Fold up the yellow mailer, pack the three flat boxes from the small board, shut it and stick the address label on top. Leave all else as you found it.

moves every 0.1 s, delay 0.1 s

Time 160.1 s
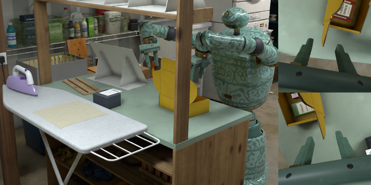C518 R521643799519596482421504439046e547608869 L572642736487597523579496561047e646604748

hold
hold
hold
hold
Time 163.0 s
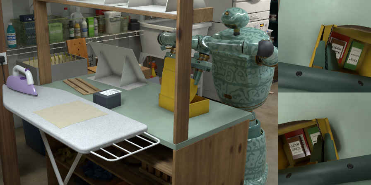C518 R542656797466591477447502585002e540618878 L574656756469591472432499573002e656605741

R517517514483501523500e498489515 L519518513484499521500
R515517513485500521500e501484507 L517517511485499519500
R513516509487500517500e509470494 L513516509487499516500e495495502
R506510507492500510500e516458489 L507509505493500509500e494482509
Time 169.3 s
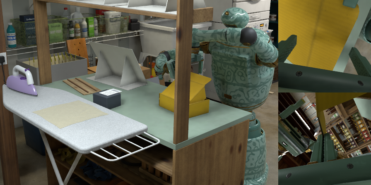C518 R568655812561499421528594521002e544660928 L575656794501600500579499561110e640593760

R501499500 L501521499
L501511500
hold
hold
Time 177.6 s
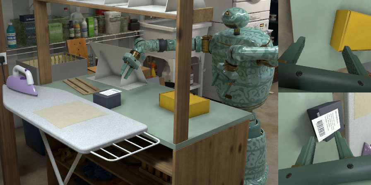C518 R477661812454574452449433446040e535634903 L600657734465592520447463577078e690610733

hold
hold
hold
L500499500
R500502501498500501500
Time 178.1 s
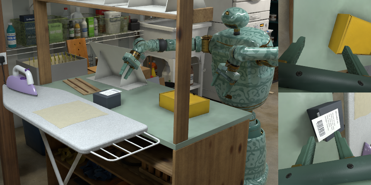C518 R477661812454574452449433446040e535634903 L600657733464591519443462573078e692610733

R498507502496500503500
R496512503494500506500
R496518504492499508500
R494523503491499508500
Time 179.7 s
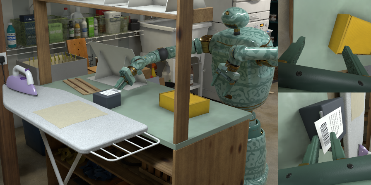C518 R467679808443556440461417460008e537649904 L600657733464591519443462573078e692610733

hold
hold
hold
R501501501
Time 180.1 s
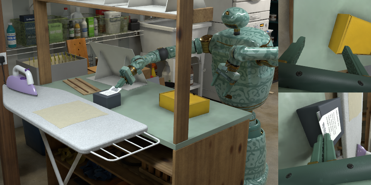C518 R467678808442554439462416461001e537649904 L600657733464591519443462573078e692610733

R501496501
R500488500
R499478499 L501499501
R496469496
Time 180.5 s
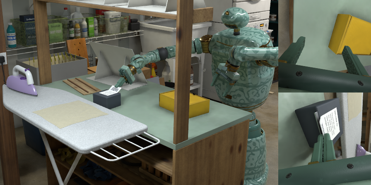C518 R467675807443555439462417460000e536648903 L600657733464591519443462573078e692610733

R494467493
R493466493
R497466497501501499500
R517475513505503495500
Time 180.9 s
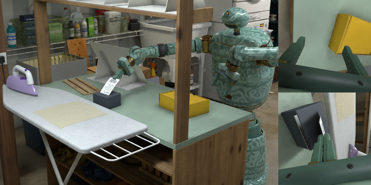C518 R464662805443556439461417459000e535640899 L600657733464591519443462573078e692610733

R538486529509504490500
R548490537511505487500
R550492538511506486500
R551493536512506486500
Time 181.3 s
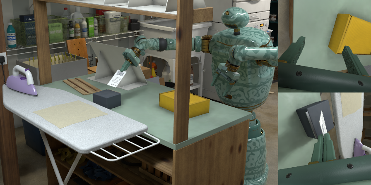C518 R478653815448569449449427453000e535632908 L600657733464591519443462573078e692610733

R553493533512505486500
R557492524512505486500
R559492513512506487500
R559493498509504490500
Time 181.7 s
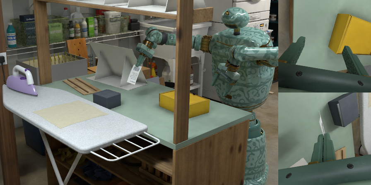C518 R501650829460585466433447447000e536623916 L600657733464591519443462573078e692610733

R556494484505502494500
R552494473
R548495465
R543497459
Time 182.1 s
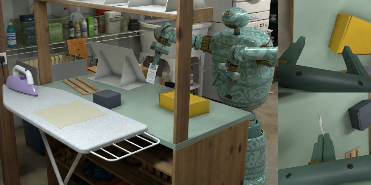C518 R525647823466591475427458446000e536616907 L600657733464591519443462573078e692610733

R540498456
R539498455
R538498456
R533498462
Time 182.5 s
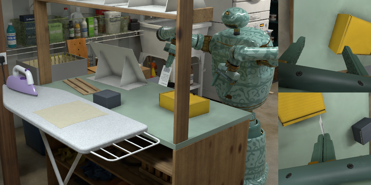C518 R544646804467591476426459446000e540612885 L600657733464591519443462573078e692610733

R527498469
R520498478
R513498485
R507499493
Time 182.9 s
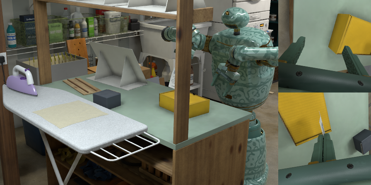C518 R556645790467591476426460446000e546609869 L600657733464591519443462573078e692610733

hold
hold
hold
R503504498496500506500
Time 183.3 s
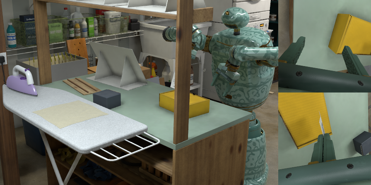C518 R558645788467591476426459446000e547609867 L600657733464591519443462573078e692610733

R506509495492500512500
R512515493489500515500
R517520491487499518500e506497491
R519523490486499519500e513488485 Le501496501
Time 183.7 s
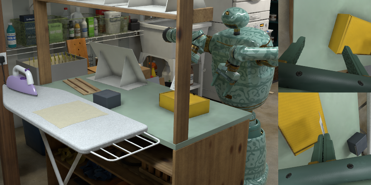C518 R560649786454582467434443451000e547610866 L600657733464591519443462573078e692610733

R519523491487499517500e519485480
R513522496491499511500e517491482
R506523501496500505500e509498489
R506524505498500502500e510495490
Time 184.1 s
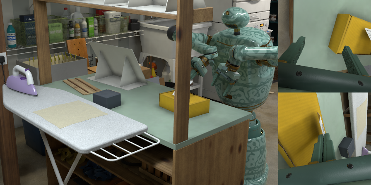C518 R568660782437561453451421463000e554606859 L600657733464591519443462573078e692609733

R508524507498500503500e513493488
R510521508497500503500e516493486
R509519507497500503500e516494486
R506515505498500503500e513498487
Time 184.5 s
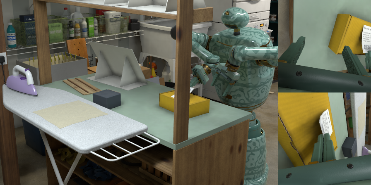C518 R571671785434556450455417467000e560603854 L600657733464591519443462573078e692609733

R504511503e509500491
R502507502e507498495
R502503502500500500514e506496497
hold
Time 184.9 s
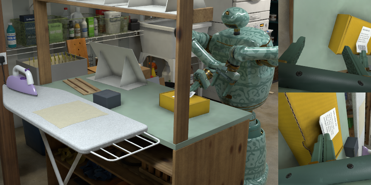C518 R572676786432553449457415469000e564602850 L600657733464591519443462573078e692609733

hold
hold
hold
hold
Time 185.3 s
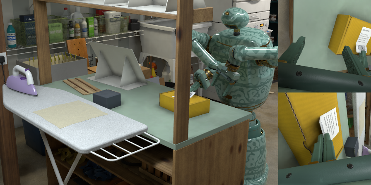C518 R573676786432553449457415469000e565602849 L600657733464591519443462573078e692610733

hold
R503499503
R506498505e508494497
R510497508e514487496
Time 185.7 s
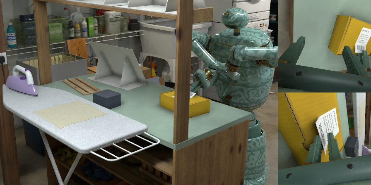C518 R573676786432553449457415469014e565601849 L600657733464591519443462573078e692610733

R514497510
R516496512
R516492512
R514487511
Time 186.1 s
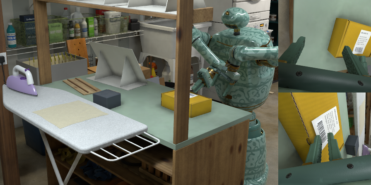C518 R579675791432553449457415469014e570597848 L600657733464591519443462573078e692609733

R510483508502501499507
R502478501508501490500
R493475494514500481510
R480484487517500476500
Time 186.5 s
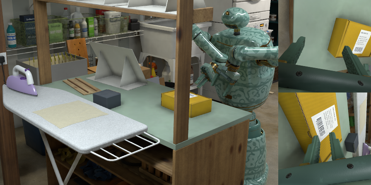C518 R583668793435560453452420464021e569592852 L600657733464591519443462573078e692609733

R472497480518500475508
R468505476517500476500
R469507477517500477506
R473506482516500478500
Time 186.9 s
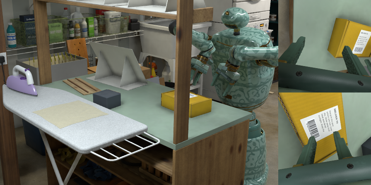C518 R572665785463589473429454447037e556599861 L600657733464591519443462573078e692609733

R479504486514500480504
R486503490511500483500
R492502494509500486500
R496500497505500492500
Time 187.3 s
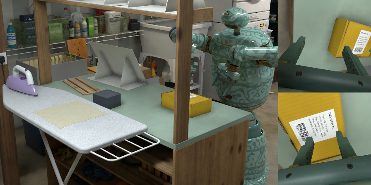C518 R563667779493600495420492441047e557607854 L600657733464591519443462573078e692609733

hold
R500499501500500501500
hold
R500501501
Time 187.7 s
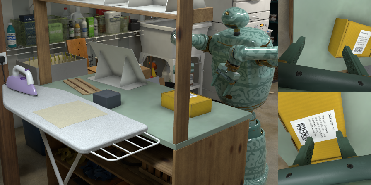C518 R562667778500600500420500440047e559609851 L600657733464591519443462573078e692609733

R501507501500499500500
R501514501
R502522502500498501500
R503526503
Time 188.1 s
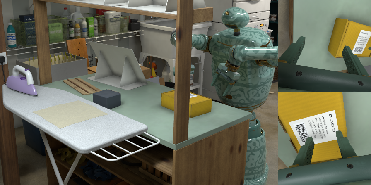C518 R562671778500600500420500440047e559611851 L600657733464591519443462573078e692609733

R502520502
R501512501
R501507500
R501506500
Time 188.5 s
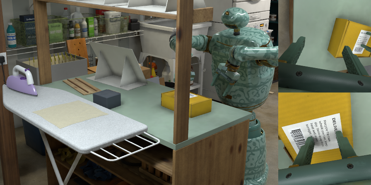C518 R563680779499600500421499439047e557615851 L600657733464591519443462573078e692609733

R500504500500499500500
R500503500
R501498500
R502494501
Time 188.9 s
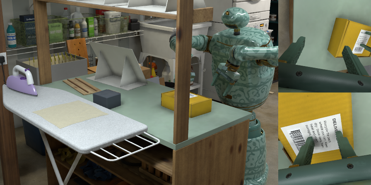C518 R562680779499600499421499438046e557616851 L600657733464591519443462573078e692609733

R507492505
R511494510
R509501508
R505507504
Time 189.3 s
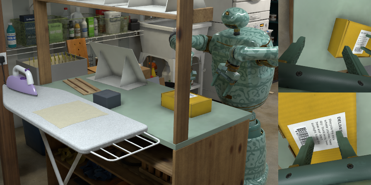C518 R565678781499600500422499438047e556614853 L600657733464591519443462573078e692609733

R502509502
R501506501
hold
R500503501
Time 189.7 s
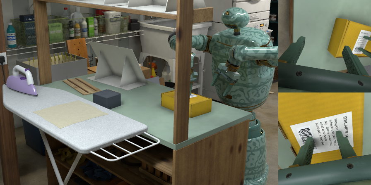C518 R566680782499600499422499438047e555615853 L600657733464591519443462573078e692609733

R500499501
R502494502
R507492505
R511494509
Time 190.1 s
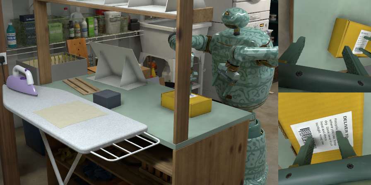C518 R566679782499600500422499438047e555614853 L600657733464591519443462573078e692610733

R509501508
R505508504
R502509501
R501506501
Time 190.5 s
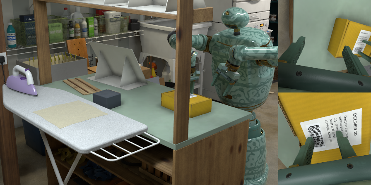C518 R570680785499600500421499438047e554614855 L600657733464591519443462573078e692609733

hold
R500503500
R500499500
R501494501
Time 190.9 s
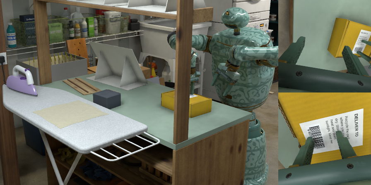C518 R570680785499600499421499438047e554614855 L600657733464591519443462573078e692609733

hold
R501497501
R500499500
R500499500
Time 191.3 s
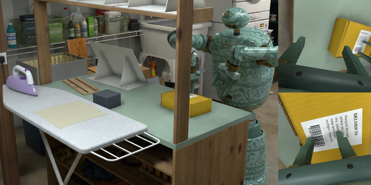C518 R570679785499600500422499438047e554613855 L600657733464591519443462573078e692609733

hold
hold
hold
R500499501
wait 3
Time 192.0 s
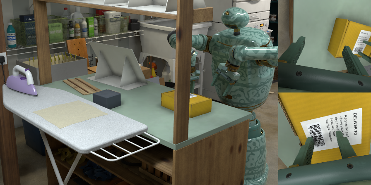C518 R570679785499600500422499438047e554613855 L600657733464591519443462573078e692609733

R500477500499500502500 L503495503500500500509
R498455502497500504509 L507491506500500500523
R495452514496500504500e495472522 L512486509
R490461527497501504521e488478532 L513484510500500500509
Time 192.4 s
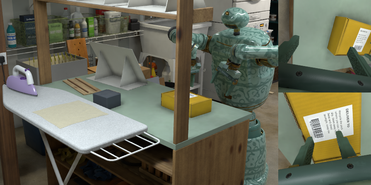C518 R569666786495600497422494438056e555607857 L602654734464591519443462573101e693609734

R485470537497501504500 L509487509
R482477543497500504513 L506491506
R481482546498500503500 L504495503
R481485547498500503512
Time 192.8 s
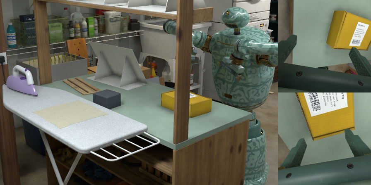C518 R562654802489599491422486439081e548598874 L606649737464591519443462573110e698607735

R481487548498500504500
R482488547498500504510
R484489540498500504500
R487491533498501503507
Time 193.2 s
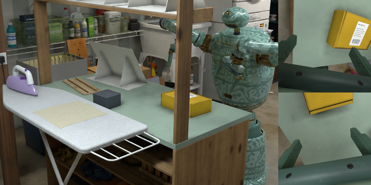C518 R554648822483598487423478440103e544595897 L606649738464591519443462573110e698607735

R491494524498501503500
R493496516
R496498508500500501500
R499499503
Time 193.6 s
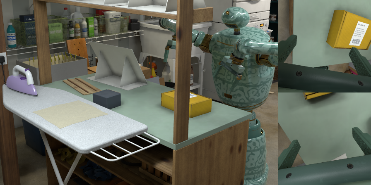C518 R550645831479597484424474441110e543596911 L606649738464591519443462573110e698607735

hold
hold
hold
hold
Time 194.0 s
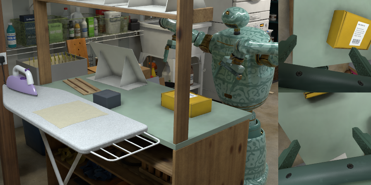C518 R550645832479596484424474441110e544596911 L606649738464591519443462573110e698607735

L500499501
hold
hold
